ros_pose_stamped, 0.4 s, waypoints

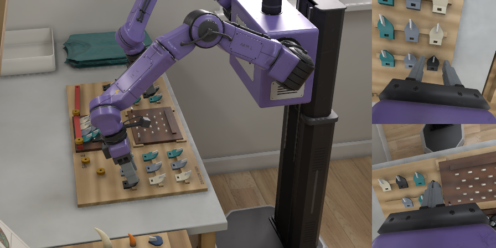R 413 -128 83, -29 -1 -96, 1 100 -1, 2. L 541 300 53, -29 2 -96, 7 100 0, 46. Base. Camera 707 1709 1044, -19 -84 -51, -98 22 0
right_pose: {position: {x: 0.4127, y: -0.1284, z: 0.0833}, orientation: {x: -0.006, y: -0.989, z: 0.005, w: 0.145}}
right_gripper: {position: 0.0024}
left_pose: {position: {x: 0.5411, y: 0.2998, z: 0.0528}, orientation: {x: -0.036, y: -0.988, z: -0.005, w: 0.148}}
left_gripper: {position: 0.0457}
base: {forward: 0.0000, left: 0.0000, turn_left: 0.000}

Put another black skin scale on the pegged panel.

right_pose: {position: {x: 0.3863, y: -0.0231, z: 0.0831}, orientation: {x: -0.001, y: -0.989, z: -0.001, w: 0.147}}
right_gripper: {position: 0.0001}
left_pose: {position: {x: 0.5408, y: 0.3002, z: 0.0531}, orientation: {x: -0.036, y: -0.988, z: -0.005, w: 0.148}}
